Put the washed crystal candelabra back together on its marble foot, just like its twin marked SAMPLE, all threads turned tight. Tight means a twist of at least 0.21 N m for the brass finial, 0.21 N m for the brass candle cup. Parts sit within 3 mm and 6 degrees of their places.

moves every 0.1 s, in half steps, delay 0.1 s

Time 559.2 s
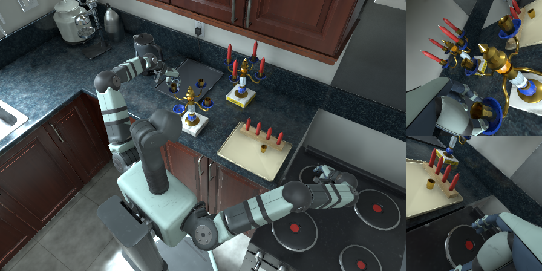C551 R617763402475597507529500596074t512496604i520583605m505583605r492534555e567694347 L462740522499600500410499457012t505478605i519445606m505462558r492465552e411672450

Li501513497
Lt502486498i499512497
Lt497498500i504500500
Lt495501500i504497500
Lt497502500i503496500
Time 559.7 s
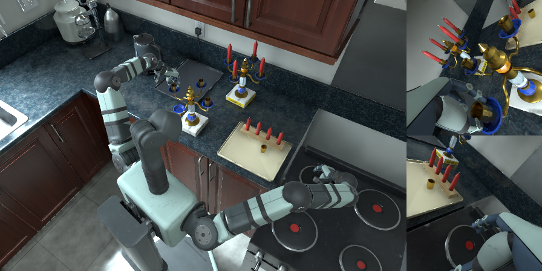C551 R617763402475597507529500596074t512496604i520583605m505583605r492534555e567694347 L462740522499600500410499457006t498475604i527449606m505462558r492465552e411672450

Lt504505500i497493500
Lt511508500i489492500
Lt516507500i485493500
Lt513503500i488498500
Lt508497499i495504499
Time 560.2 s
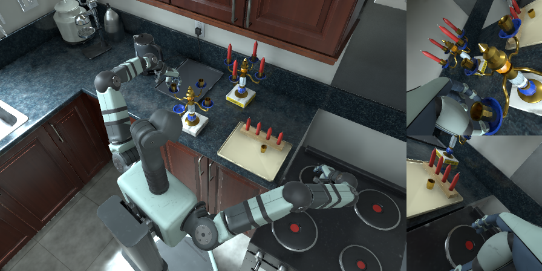C551 R617763402475597507529500596074t512496604i520583605m505583605r492534555e567694347 L462740522499600500410499457019t509483605i516439606m505462558r492465552e411672450

Lt503491498i499510498
Lt501488498i501513498
Lt498490498
Lt497490498i502511498
Lt496489498i503511497
Lt496489498i504512497
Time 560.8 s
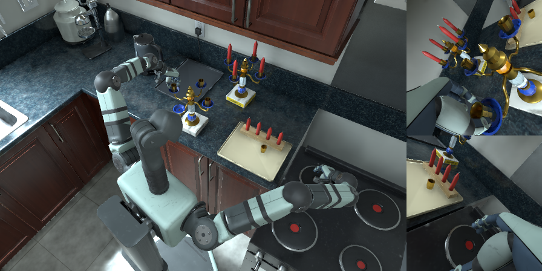C551 R617763402475597507529500596074t512496604i520583605m505583605r492534555e567694347 L462740522499600500410499457014t512479604i513443606m505462558r492465552e411672450

Lt496488498i505512497
Lt496486498i505512497
Lt496485498i503513497
Lt497485498i501513497
Lt499485498
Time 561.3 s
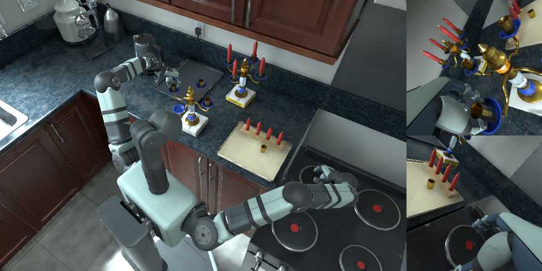C551 R617763402475597507529500596074t512496604i520583605m505583605r492534555e567694347 L462740522499600500410499457009t504477605i522447606m505462558r492465552e411672450

Lt495496500i503502500
Lt494499500i505499500
Lt495501499i504497500
Lt501504500i500495500
Lt509507500i492492500
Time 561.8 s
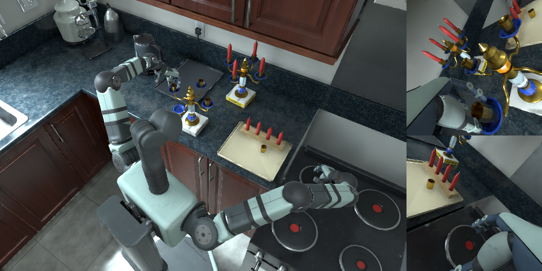C551 R617764402475597507529500596074t512496604i520583605m505583605r492534555e567694347 L462740523499600500410499457008t495476604i528447606m505462558r492465552e411672450

Lt515508500i486493500
Lt515506500i486495500
Lt510500499i492501499
Lt504493499i497508499
Lt501488498i501512498
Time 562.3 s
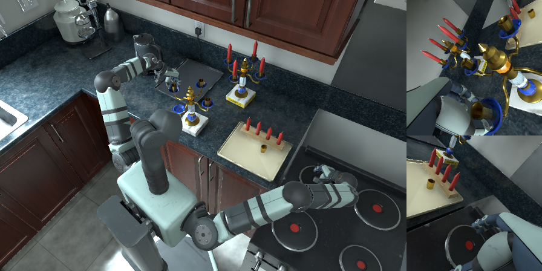C551 R617763402475597507529500596074t512496604i520583605m505583605r492534555e567694347 L462740522499600500410499457018t513482604i513441605m505462558r492465552e411672450

Lt498488498i502512498
hold
Lt497489498
Lt496489498i503511497
Lt495488498i504512497
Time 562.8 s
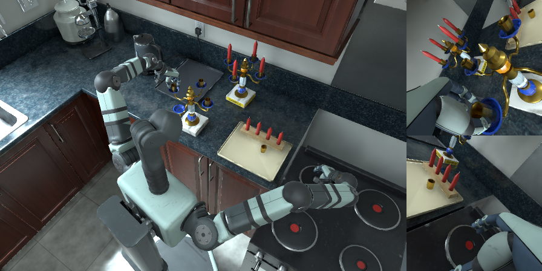C551 R617763402475597507529500596074t512496604i520583605m505583605r492534555e567694347 L462740522499600500410499457014t511479605i513443606m505462558r492465552e411672450

Lt495487498i505512497
Lt496486498i504513497
Lt498485498i503513497
L498500499t500485498i501513497
Lt496496500i503503500
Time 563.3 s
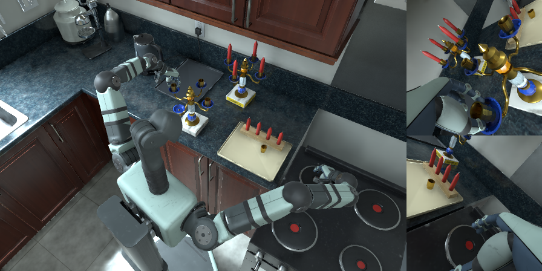C551 R617763402475597507529500596074t512496604i520583605m505583605r492534555e567694347 L462740522499600500410499457008t501476605i524448606m505462558r492465552e411672450

Lt495499500i503499500
Lt495500499i504497500
Lt499502500i502496500
Lt505506500i495493500
Lt513508500i488492500
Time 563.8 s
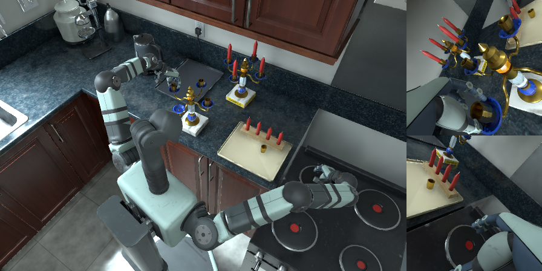C551 R617764402475597507529500596074t512496604i520583605m505583605r492534555e567694347 L462740523499600500410499457010t496477605i528446606m505462558r492465552e411672450

Lt516507500i485494500
Lt512502499i489499500
Lt506496499i495505499
Lt502489498i500511498
Lt501488498i502513498
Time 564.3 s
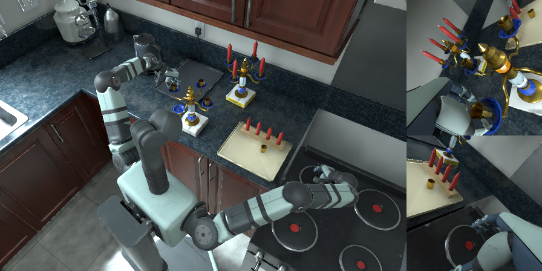C551 R617763402475597507529500596074t512496604i520583605m505583605r492534555e567694347 L462740522499600500410499457016t513481604i512442606m505462558r492465552e411672450

Lt498490498
Lt497490498i502511497
Lt496490498i503511497
Lt495489498i504512497
Lt495488498i505512497
Lt495486498i505513497
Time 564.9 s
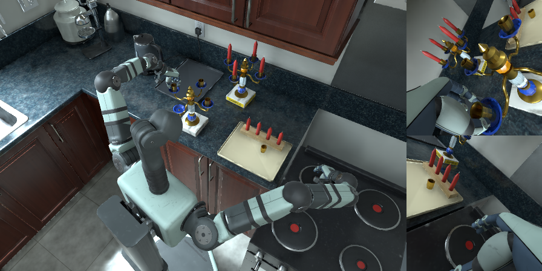C551 R617764402475597507529500596074t512496604i520583605m505583605r492534555e567694347 L462740522499600500410499457013t510479604i515443606m505462558r492465552e411672450

Lt496486498i504514497
Lt497485498i501513497
Li499512497
Lt492497499i503499500
Lt490500499i505496501
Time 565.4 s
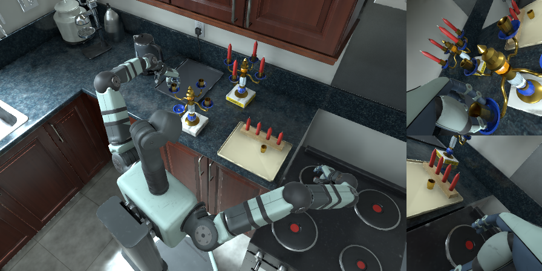C551 R617763402475597507529500596074t512496604i520583605m505583605r492534555e567694347 L461740522499600500410499457006t504476605i524452605m505462558r492465552e411672450

Li504495501
Lt501504499i499493500
Lt510507500i491492500
Lt516508500i486493500
Lt514504500i487497500
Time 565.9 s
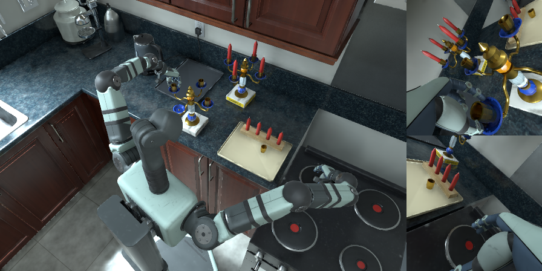C551 R617764402475597507529500596074t512496604i520583605m505583605r492534555e567694347 L462740523499600500410499457013t500479605i525443606m505462558r492465552e411672450

Lt509498499i493502499
Lt503492498i498509498
Lt501488498i501512498
Lt498489498i502512498
hold
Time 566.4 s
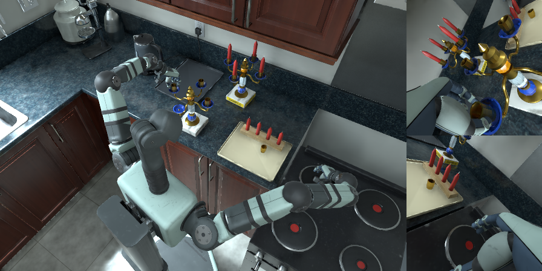C551 R617764402475597507529500596074t512496604i520583605m505583605r492534555e567694347 L462740522499600500410499457014t513480604i512443605m505462558r492465552e411672450

Lt497490498i503511497
Lt496489498i504512497
Lt495488498
Lt494487498i504513497
Lt494486498i504513497
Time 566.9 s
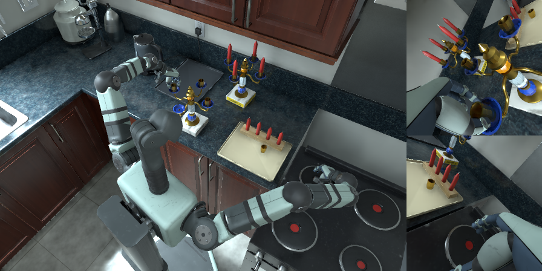C551 R617763402475597507529500596074t512496604i520583605m505583605r492534555e567694347 L462740522499600500410499457013t511479605i517444606m505462558r492465552e411672450

Lt496485498i503514497
Li500513497
Lt500489499i499509498
Lt496493499i501504499
Lt492498499i504497500
